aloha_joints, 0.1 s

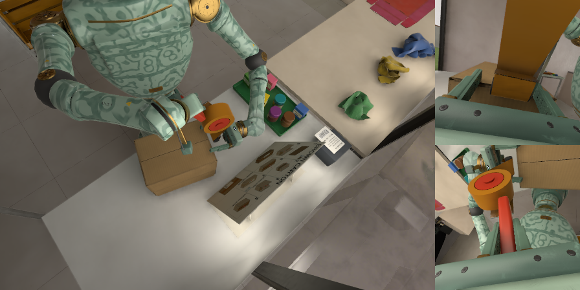R joints 113 0 -87 53 -81 119 12, 455 81 1185, -48 39 -79, 2 -89 -46, 22. L joints 32 43 -42 85 -46 76 -127, 458 131 963, 4 -98 19, -100 -4 0, 90. Torso joints 321. Base. Camera 804 7 1765, -35 17 -92, 34 94 5
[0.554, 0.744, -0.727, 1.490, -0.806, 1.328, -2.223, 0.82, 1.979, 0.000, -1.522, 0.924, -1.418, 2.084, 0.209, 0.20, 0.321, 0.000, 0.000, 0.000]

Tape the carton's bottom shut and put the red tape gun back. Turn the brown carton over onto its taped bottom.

[0.559, 0.748, -0.736, 1.483, -0.823, 1.327, -2.228, 0.82, 1.978, -0.066, -1.559, 0.848, -1.437, 2.106, 0.181, 0.00, 0.321, 0.000, 0.000, 0.000]
